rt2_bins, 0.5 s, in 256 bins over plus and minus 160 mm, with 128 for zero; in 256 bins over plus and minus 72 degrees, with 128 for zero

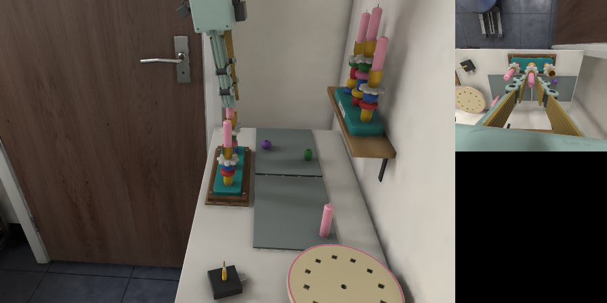R 650 551 242, 14 -2 -99, 13 99 0, 29. Base. Camera 711 -254 599, -7 84 -54, 100 8 -1

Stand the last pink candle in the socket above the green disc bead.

0 158 112 137 129 129 128 203 128 128 128
